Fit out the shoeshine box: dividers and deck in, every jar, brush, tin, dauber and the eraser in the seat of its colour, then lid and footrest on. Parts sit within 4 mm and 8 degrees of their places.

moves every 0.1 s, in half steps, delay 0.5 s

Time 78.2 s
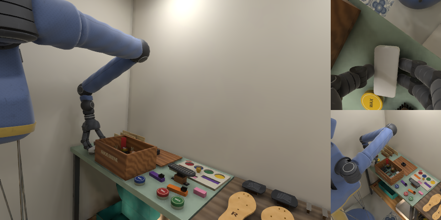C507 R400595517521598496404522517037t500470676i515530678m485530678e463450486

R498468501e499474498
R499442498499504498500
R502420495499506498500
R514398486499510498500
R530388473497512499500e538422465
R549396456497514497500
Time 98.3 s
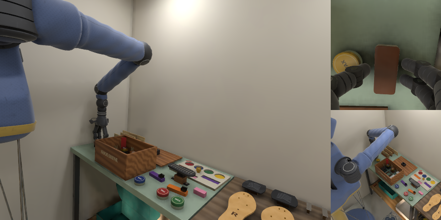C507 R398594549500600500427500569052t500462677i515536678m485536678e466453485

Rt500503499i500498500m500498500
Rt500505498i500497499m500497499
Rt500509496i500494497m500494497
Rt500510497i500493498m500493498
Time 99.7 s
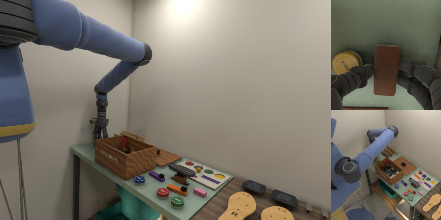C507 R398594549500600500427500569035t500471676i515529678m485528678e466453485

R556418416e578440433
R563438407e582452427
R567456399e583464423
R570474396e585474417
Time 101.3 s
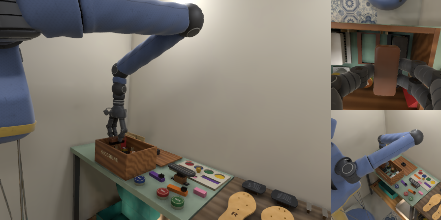C507 R442570485499600501426499567035t500471676i515529678m485528678e520430432

Re503504497
R497498499
hold
hold
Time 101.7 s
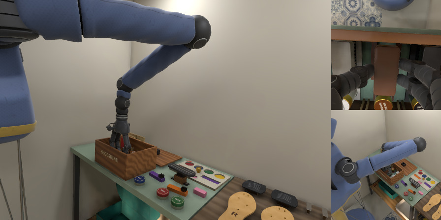C507 R449586477499600500426499567035t500471676i515529678m485528678e525442428

R497502499
R496506500501500502500
R496510500
R497510499
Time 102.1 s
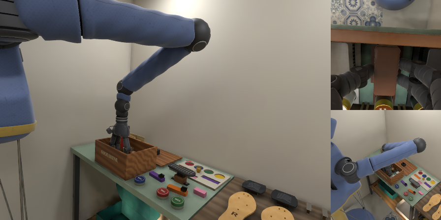C507 R449588476500600500425500567035t500471676i515529678m485528678e525443428

R497508499
R498508501
hold
hold
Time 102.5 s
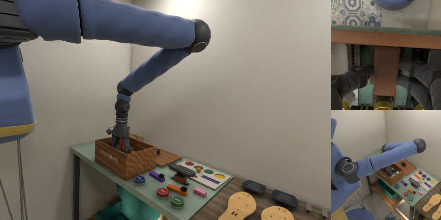C507 R448590476499600501425499567035t500471676i515529678m485528678e525444428

R497498499
hold
Rt500509498m500493498
Rt500504499i500497499m500497499
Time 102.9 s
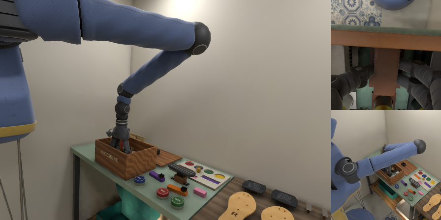C507 R448592476499600501425499567035t500471676i515529678m485528678e525446428

Rt500499500i500501500m500501500
Rt500498500i500502500m500502500
Rt500497500i500503500m500503500
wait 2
R498490501t500499500
R498478501
R498454505499498498500e501462493
R498430512499492498500e494444496
R496418536501482497500e488436503
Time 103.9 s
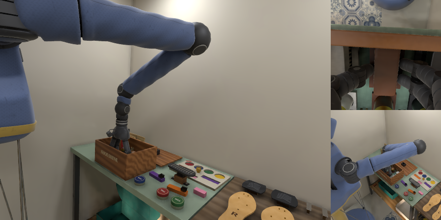C507 R448592476499600501425499567042t500467677i515532678m485532678e525447428

R495418567502472499500t500502500i500498500m500499500e478438515
R497430592501462497500t500510500i500490500m500490500
R496444606501456497500t500512500i500488500m500488500
R494462611500452496500t500512500i500488500m500488500e456468555
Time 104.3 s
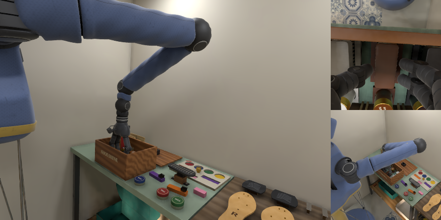C507 R449584478499600501424499565043t500467677i515532678m485532678e525439427

R495470614502450495500t500502499i500498499m500498499e449472560
R495478614504448494500t500501500i500499500m500499500e447480561
R495484614504446494500t500502500i500499500m500499500e447486561
R495490614502444495500t500506498i500495499m500495499e445492561
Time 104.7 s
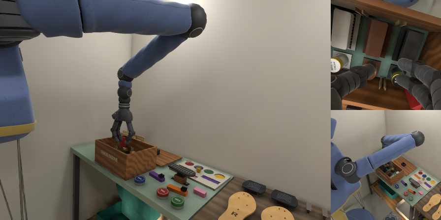C507 R448569495500600502410500543028t500474677i515525678m485525678e518428434

R495496614502444495500t500509497i500493498m500493498e440496564
R495502614503444492500t500499500i500501500m500501500e436502565
R495506614503446492500t500500501i500500501m500500501e430506568
R493510613501448493500t500496502i500503501m500503501e428510566
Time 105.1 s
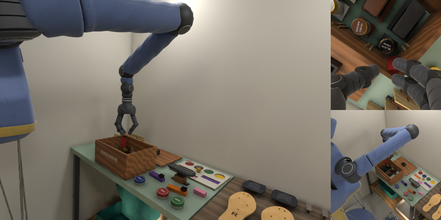C507 R448565517503600503401502511020t500478676i515521678m485521678e509423444

R495514614503448492500t500502500i500498500m500498500e423516566
R494518617503452492500t500499501i500500501m500500501e429538564
R495522614501456493500t500501500i500499500m500499500e436562561
R495526604502464495500t500498500e440564555
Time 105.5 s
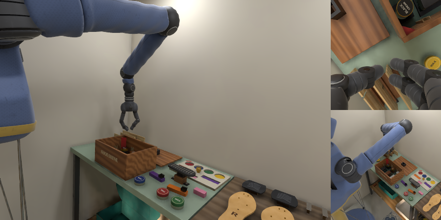C507 R448565541505600505405506470011t500483675i515517677m485517677e496421458

R495528588502474495500t500499500e449568545
R495526561503482497500e464566534
R496522536503490497500
R500512515
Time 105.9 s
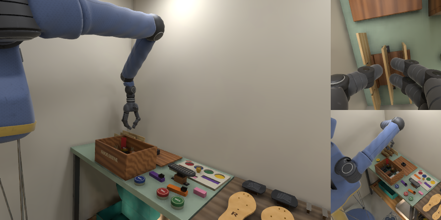C507 R447569569507600507425510435013t500483676i515518678m485518678e477428475

hold
R499500498
hold
R497500499500500500500
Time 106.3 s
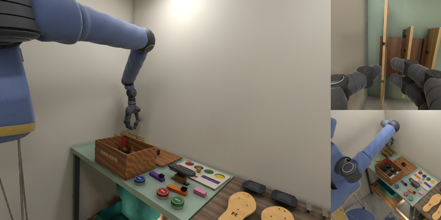C507 R446575584508599508435511425013t500482676i515517678m485517678e468438482

R497498499
R497500499
R497506499
R500516500
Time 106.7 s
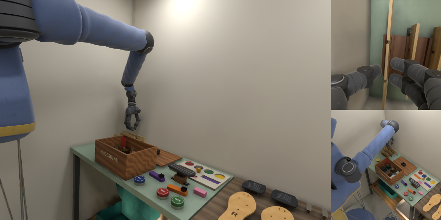C507 R446575585508599509435512425013t500482676i515517678m485517678e468439483

R502530504
R502538504e497550508
R500536500e500556506
R502526499e502546504
R497518499
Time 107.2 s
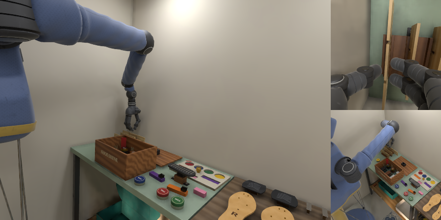C507 R446577585508599509435512425013t500482676i515517678m485517678e468441483

R496510500
R497504497
R497500499
hold
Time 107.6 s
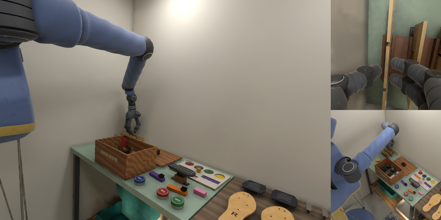C507 R447584585508599509435512425013t500482676i515517678m485517678e468447484

Rt500504500i500496500m500496500
hold
Rt500504500i500496500m500496500
Rt500504500i500496500m500496500
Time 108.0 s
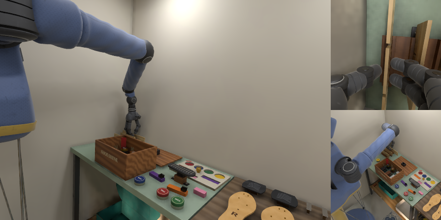C507 R447587585508599509435512425013t500482676i515517678m485517678e468450484

Rt500504500i500496500m500496500
Rt500499500i500501500m500499500
Rt500505498i500496498m500497498
Rt500512494i500491496m500491496
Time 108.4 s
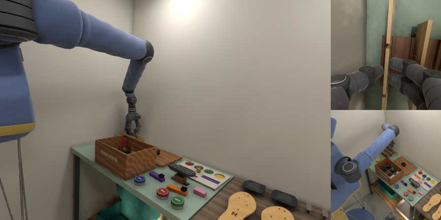C507 R447587585508599509435512425006t500485676i515514678m485514678e468451484

Rt500519491i500486494m500486494
Ri500486494
hold
Ri500486494
hold
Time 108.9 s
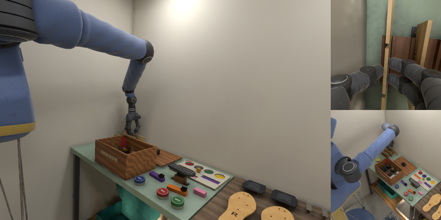C507 R447587585508599509435512425003t500487676i515512678m485512678e468451484

hold
R497486499
R497472497
R500448494500502500500
R500428485
R503412464498500501500
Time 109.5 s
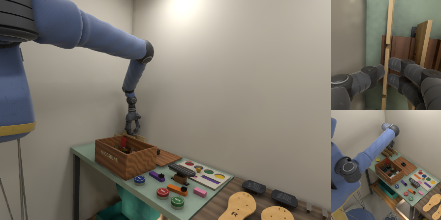C507 R447587585508599509435512425001t500488676i515512677m485511677e468451484

R504408440496500502500
R507412422495500504500e556432451
R508420410495500504500e560438445
R511432400493500505500e564448439
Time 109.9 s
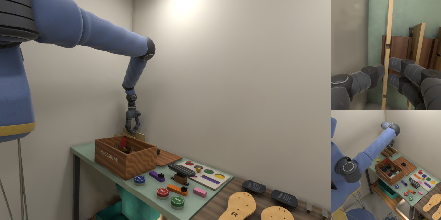C507 R447580584508599509435512425000t500489675i515512677m485512678e470447483

R511440394493500505500e564454435
R511450390493500505500e563460433
R510458388492500506500e561466432
R511464385492500506500
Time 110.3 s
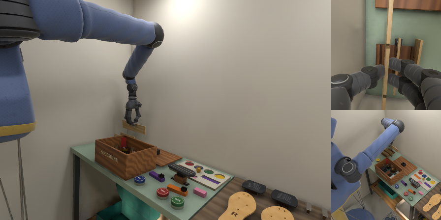C507 R449561571506599508435510425000t500489675i515512677m485512678e480432474

R510472383492500506500
R511478381493500505500
R511486381493500505500e553488424
R511494381493500503500
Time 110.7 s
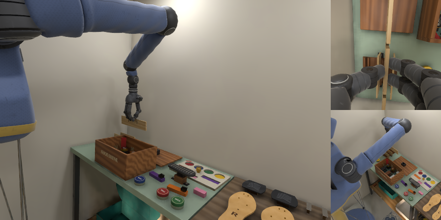C507 R452549546503600505434506425000t500489675i515512677m485512678e498418455

R512500381491502504500
R511514381
R513526389493500505500t500515493m500486494
R508540410e536526451
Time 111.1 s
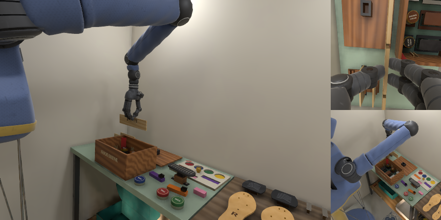C507 R454544524500600502434502425000t500489675i515512677m485512678e508415442

R504548436
R499542466
R498528486496500502500
R498512496
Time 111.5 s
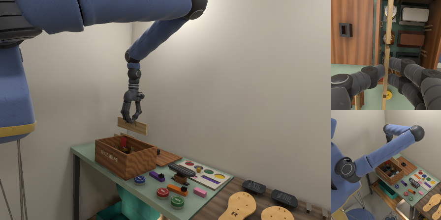C507 R457546499498600498434498425000t500489675i515512677m485512678e518414426

hold
hold
hold
hold
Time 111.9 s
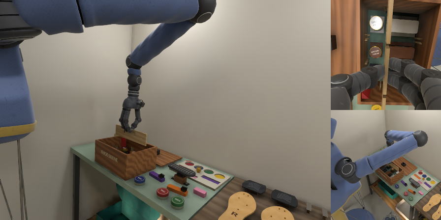C507 R458556488496600496434495425000t500489675i515512677m485511678e525420419

R496500502503500497500
R496504500507500495500
R496506500
R497506499501502497500
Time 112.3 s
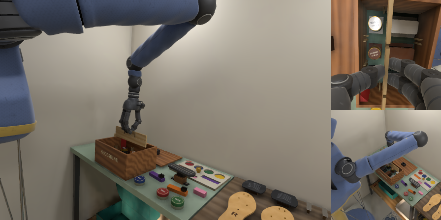C507 R459556487496600496434494425000t500489675i515512677m485511678e525421419

R497508499
R497508499500500500500
R498504501
hold
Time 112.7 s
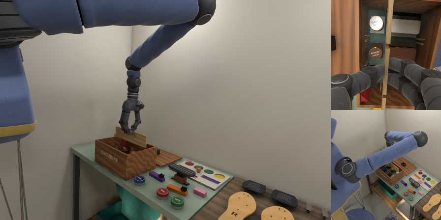C507 R458557488498600499434498425000t500489675i515512677m485511678e525421419

hold
hold
R497508499
R497522499
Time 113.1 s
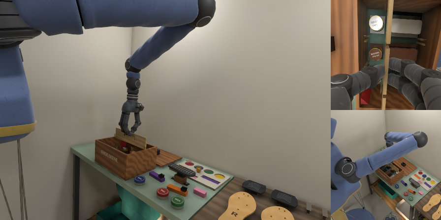C507 R458559487498600498433498425000t500489675i515512677m485511678e525423420

R497542499e501528513
R496556500
R496562500503500497500
R497562497508500492500
R494562496520500481500
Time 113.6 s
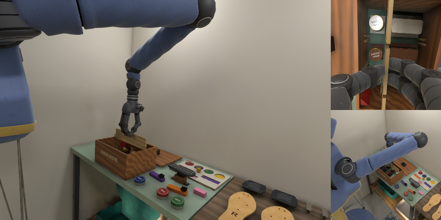C507 R458562488498600498434498425000t500489675i515512677m485511678e525425420

R491556493532500472500e492538529
R492538497526500479500e492528523
R495524498
hold
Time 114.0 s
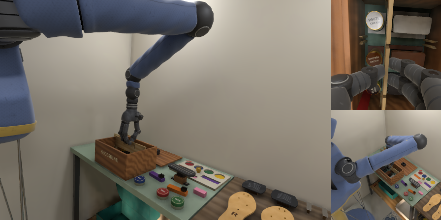C507 R459575488501600500433501425000t500489675i515512677m485511677e525433424

R500502500
hold
hold
Rt500512495i500489496m500489496
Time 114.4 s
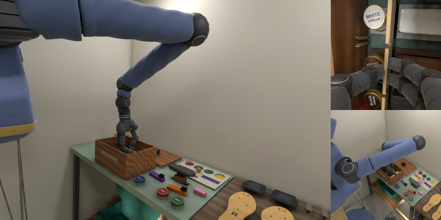C507 R458584487514598515435520427001t500488676i515511677m485511677e523438429

Rt500504499i500496499m500496499
Rt500499500i500501500m500501500
Rt500498500i500502500m500502500
hold
hold
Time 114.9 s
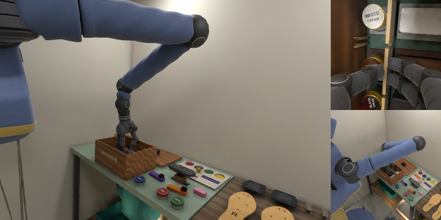C507 R458585487514598515435520427001t500488676i515511677m485511677e523440429

R497496499t500497500i500503500m500503500
R497488499t500494500i500505500m500505500
R498474501
R497452503t500497500
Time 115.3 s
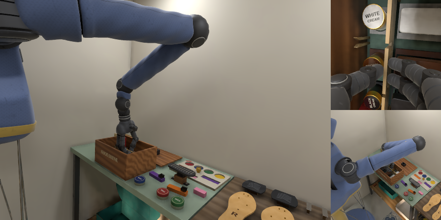C507 R458585487514598515435521427006t500485676i515514678m485514678e523440430

R493432509498500501500e497452488
R486422529497500503500e488444498
R480424551495500504500
R474440578493500505500
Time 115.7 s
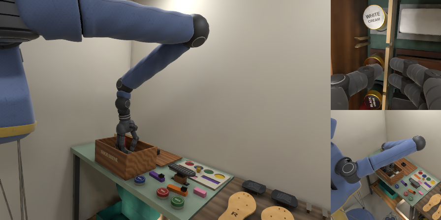C507 R458583487514598516435521427015t500480676i515518678m485518678e523438429

R467456598492498506500
R462476608490498508500e452496567
R462492608490500508500e450508573
R461504609492500508500e447522576
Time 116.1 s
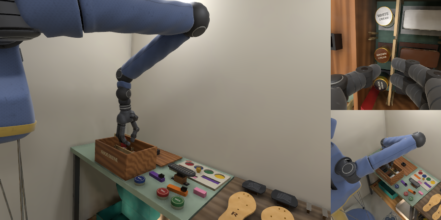C507 R457570491512598514435519427016t500480676i515519678m485519678e522429428

R461514609492500508500e445532577
R462522608492498508500e442538576
R464526608494500507500e438542575
R463532604494500507500e434548575
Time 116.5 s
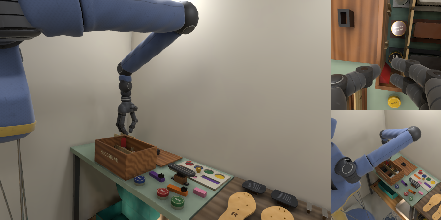C507 R450563512507599508434510425017t500480676i515519678m485519678e514424439

R463534600496500506500e430550572
R468532585497500503500e434544562
R474526569499500503500
R482518546
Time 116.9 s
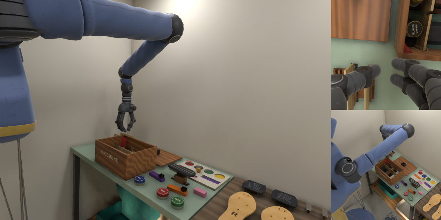C507 R442567538501600500434500425017t500480676i515519678m485519678e498431460

R489510526
R494504511
hold
R499500498500500500500
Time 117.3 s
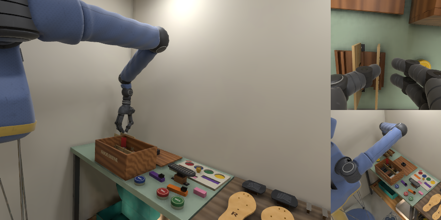C507 R436573555497600496434495425017t500480676i515519678m485519678e486438471

hold
R497498499
R496498502
R492506506
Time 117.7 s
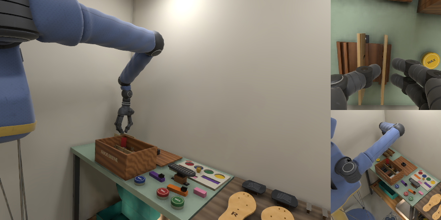C507 R434576560497600496435495425017t500480676i515519678m485519678e481442475

R483516511
R470524523
R461528531500500500500
R469530524
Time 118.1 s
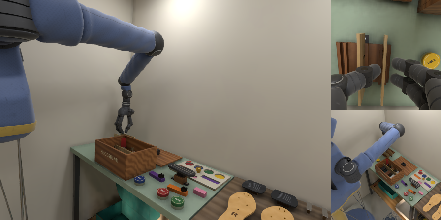C507 R434576560496600496435494425017t500480676i515519678m485519678e481442475

R484530509
R496524502
R497520499
R497510499
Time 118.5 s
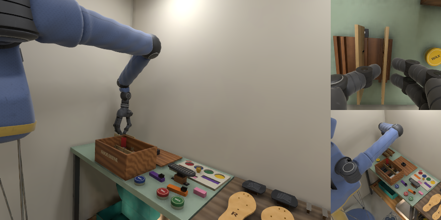C507 R430580564496600496435494425017t500480676i515519678m485519678e477445478

hold
hold
Rt500504500i500497500m500496500
Rt500505500i500496500
